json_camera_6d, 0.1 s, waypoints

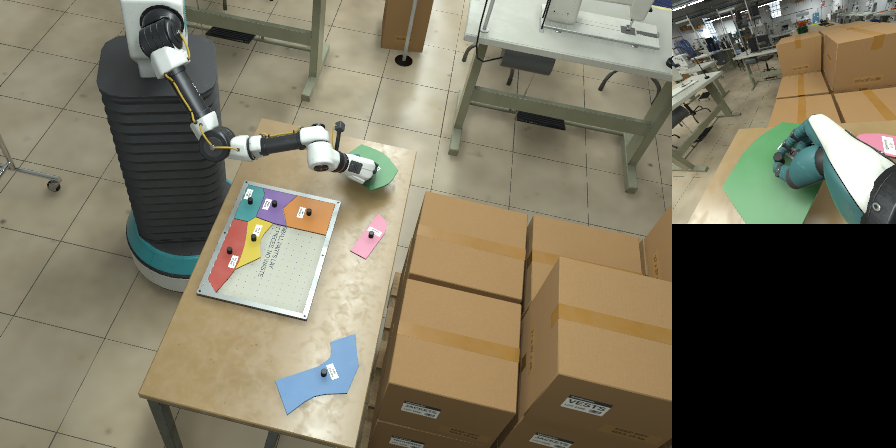R 103 -188 1994, 25 -10 96, 91 36 -20, 3, tips 14 33 124, 16 59 126, 7 44 69, -9 40 62, -20 38 54. Base. Camera 1517, 8 -62 -78
{"arm": {"position": [0.103, -0.188, 1.994], "rotation": [0.328, -0.927, -0.181, 0.912, 0.361, -0.196], "gripper": 0.003, "thumb": [0.014, 0.033, 0.124], "index": [0.016, 0.059, 0.126], "middle": [0.007, 0.044, 0.069], "ring": [-0.009, 0.040, 0.062], "little": [-0.020, 0.038, 0.054]}, "base": [0.000, 0.000, 0.000]}

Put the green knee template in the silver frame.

{"arm": {"position": [0.081, -0.171, 1.975], "rotation": [0.459, -0.857, -0.233, 0.797, 0.514, -0.318], "gripper": 0.000, "thumb": [0.016, 0.043, 0.122], "index": [0.017, 0.050, 0.123], "middle": [0.007, 0.044, 0.069], "ring": [-0.009, 0.040, 0.062], "little": [-0.019, 0.038, 0.054]}, "base": [0.000, 0.000, 0.000]}
